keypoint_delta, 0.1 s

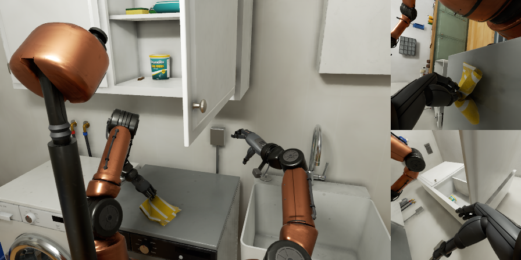R 146 382 883, -43 58 69, -32 -81 48, 81, tips 13 -11 103, 18 89 104, 3 89 106, -11 90 102. L -223 700 1083, 30 89 34, -76 1 64, 0, tips 14 -45 102, 18 -57 105, 3 -53 105, -10 -51 102. Camera 1629, -1 33 94, 100 2 0

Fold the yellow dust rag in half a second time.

R500500500t500500500i500501500m500500500r500500500 L481513502497500501497501501t500493497i500505499m500502499r500500500
